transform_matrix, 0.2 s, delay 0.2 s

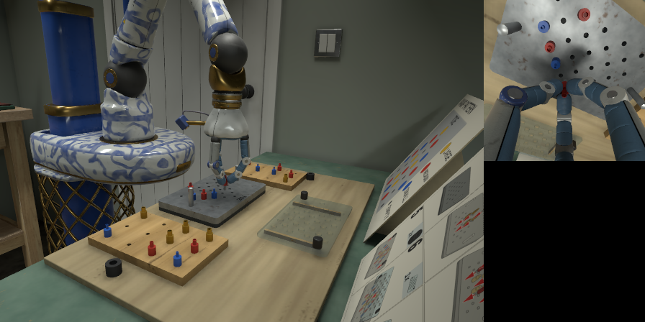R 436 -83 78, -1 1 -100, 1 100 0, 7, tips 0 -11 146, 10 6 146, -10 6 146. Base. Camera 764 -625 301, -45 85 -28, 88 48 3
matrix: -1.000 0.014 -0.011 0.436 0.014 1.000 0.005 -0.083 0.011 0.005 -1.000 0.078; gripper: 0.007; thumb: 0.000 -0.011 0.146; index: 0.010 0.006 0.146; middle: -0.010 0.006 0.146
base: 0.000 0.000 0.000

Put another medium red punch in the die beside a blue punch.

matrix: -1.000 0.014 -0.005 0.438 0.014 1.000 -0.001 -0.088 0.005 -0.001 -1.000 0.067; gripper: 0.000; thumb: 0.000 -0.001 0.141; index: -0.002 -0.001 0.139; middle: 0.002 -0.002 0.138
base: 0.000 0.000 0.001
